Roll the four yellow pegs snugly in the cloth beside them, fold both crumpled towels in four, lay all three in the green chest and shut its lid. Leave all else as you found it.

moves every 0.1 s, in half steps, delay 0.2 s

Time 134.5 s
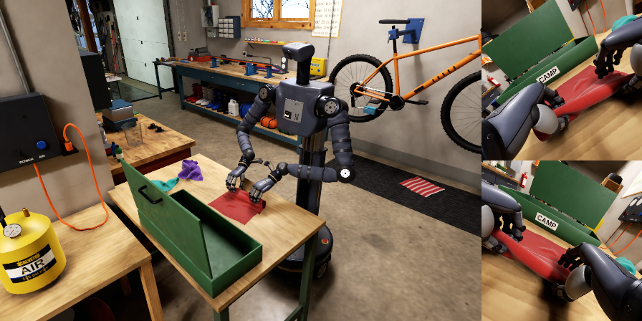C528 R493721587491590457437461433039t515520624i521573626m504574625r488574622l473576609e502680704 L516720563464593490574534558012t516466623i521439625m504439625r487441622l472440610e627678552

Rt501505499i500496499m500499500r500495500l500495500 Li500505499r500502499
Rt500499500i500499500m501500500r500498500l500498500 Ll501501500
Rt500503500i500497500m500498500r500497500l500497500
Rt500502501m500496500r500499500l501500500 Lm500502499r500502500
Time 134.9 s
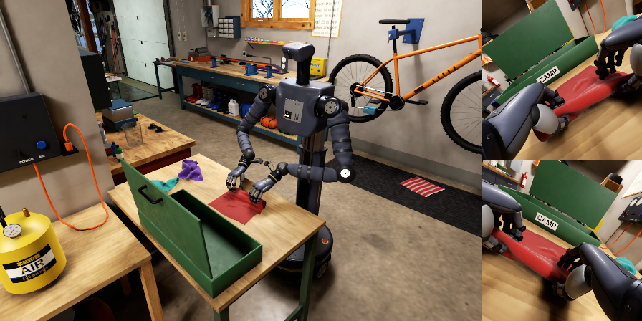C528 R493721587491590457437461433033t515524623i521569625m504573625r488568622l472570609e502680704 L516720563464593490574534558011t516466623i521439625m504440625r487442622l472441610e627678552

Rr499500500l501500500
Rt500501500i500499500m500500501r500497500l500497500 Lt500493498
Rt500506499i500495499m500499500r500496500l499495500
Rt500510498i500493499m500498499r500496500
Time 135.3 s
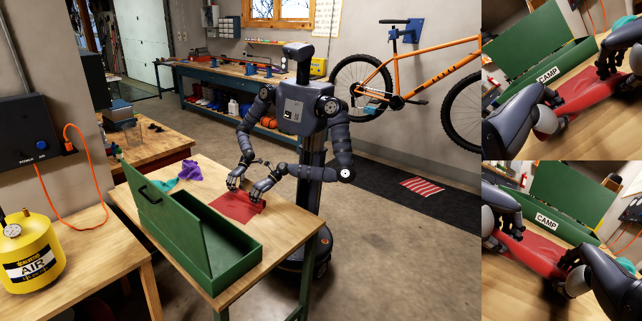C528 R493721587491590457437461433029t515525624i521568625m504570626r487566622l473568609e502680704 L516720563464593490574534558011t516466623i521439625m504440625r487442623l473442610e627678552

Rm500497499
Ri500496499m500497499r500498500l500498500
Rt500504499i500497499m500497500r500497500l500498500
Rl500498500 Lr500502499
